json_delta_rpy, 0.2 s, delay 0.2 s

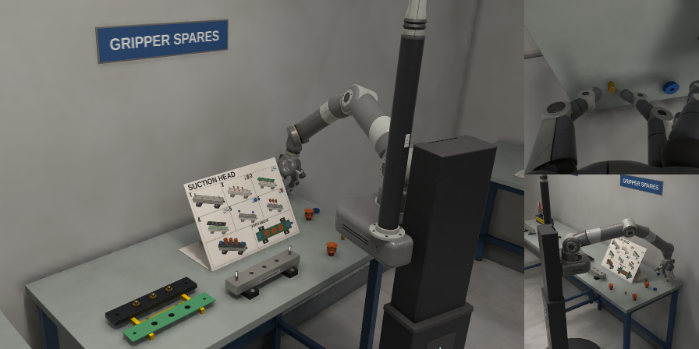R 810 -56 892, 19 12 -97, -9 99 10, 31, tips 0 -28 175, 30 125 156, 0 25 178, -30 125 156. Base. Camera -958 1033 1799, 81 -46 -37, -48 -88 3

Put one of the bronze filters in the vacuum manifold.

{"arm": {"position": {"x": 0.0, "y": 0.3, "z": -0.5}, "grip": 0.12, "thumb": {"thumb_x": 0.0, "thumb_y": 3.1, "thumb_z": 0.0}, "middle": {"middle_x": 0.0, "middle_y": -3.3, "middle_z": 0.0}}}
